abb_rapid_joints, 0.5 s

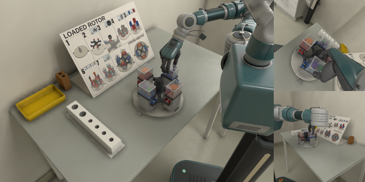R joints 81 110 -87 137 111 -54 -41, 297 -269 925, 0 0 -100, 51 86 0, 39, tips 16 18 125, 24 73 125, 6 73 125, -10 43 56, -22 42 51. Torso joints 638. Base. Camera 263 551 1583, 17 -69 -71, -97 -22 -1
MoveAbsJ [81.4,109.8,-87.0,137.2,111.3,-54.3,-40.5], vmax, fine, tool0;
g_MoveTo 39.5;
Set_thumb [16.2,18.4,124.5];
Set_index [23.7,72.9,125.5];
Set_middle [6.1,72.8,125.3];
Set_ring [-10.2,42.8,56.2];
Set_little [-21.8,41.7,50.9];
Set_torso [637.7];
Set_base [0.0,0.0,0.0];

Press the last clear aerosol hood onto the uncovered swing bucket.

MoveAbsJ [81.6,110.0,-86.5,137.4,111.6,-54.7,-40.2], vmax, fine, tool0;
g_MoveTo 24.6;
Set_thumb [20.3,63.5,107.2];
Set_index [21.2,49.2,118.4];
Set_middle [5.5,51.5,117.1];
Set_ring [-10.3,43.0,56.1];
Set_little [-21.4,41.7,50.8];
Set_base [-0.1,-0.1,0.0];
